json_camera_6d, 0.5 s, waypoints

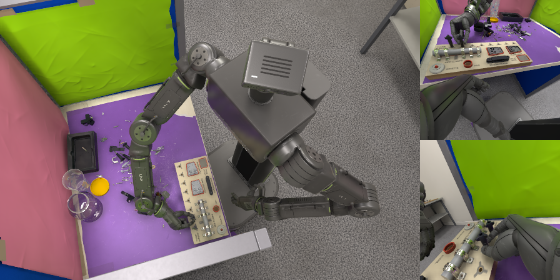R -73 309 1322, 79 1 62, 26 90 -35, 2, tips 13 29 104, 13 50 106, 6 37 56, -8 35 50, -18 34 45. L 139 206 1368, 5 -37 93, 89 -40 -21, 81, tips 13 10 103, 18 -89 104, 3 -90 105, -11 -90 102, -24 -88 86. Base. Camera 1385, 4 -36 -93
{"right": {"position": [-0.073, 0.309, 1.322], "rotation": [0.562, -0.431, -0.706, 0.258, 0.902, -0.346], "gripper": 0.002, "thumb": [0.013, 0.029, 0.104], "index": [0.013, 0.050, 0.106], "middle": [0.006, 0.037, 0.056], "ring": [-0.008, 0.035, 0.050], "little": [-0.018, 0.034, 0.045]}, "left": {"position": [0.139, 0.206, 1.368], "rotation": [-0.452, -0.836, -0.312, 0.890, -0.402, -0.213], "gripper": 0.081, "thumb": [0.013, 0.010, 0.103], "index": [0.018, -0.089, 0.104], "middle": [0.003, -0.090, 0.105], "ring": [-0.011, -0.090, 0.102], "little": [-0.024, -0.088, 0.086]}, "base": [0.000, 0.000, 0.000]}

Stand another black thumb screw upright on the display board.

{"right": {"position": [-0.073, 0.309, 1.322], "rotation": [0.562, -0.431, -0.706, 0.258, 0.902, -0.346], "gripper": 0.008, "thumb": [0.013, 0.023, 0.104], "index": [0.013, 0.056, 0.105], "middle": [0.006, 0.037, 0.057], "ring": [-0.008, 0.035, 0.051], "little": [-0.018, 0.034, 0.046]}, "left": {"position": [0.139, 0.206, 1.368], "rotation": [-0.452, -0.836, -0.311, 0.891, -0.403, -0.212], "gripper": 0.081, "thumb": [0.013, 0.010, 0.103], "index": [0.018, -0.089, 0.104], "middle": [0.003, -0.090, 0.105], "ring": [-0.011, -0.090, 0.102], "little": [-0.024, -0.088, 0.086]}, "base": [0.000, 0.000, 0.000]}
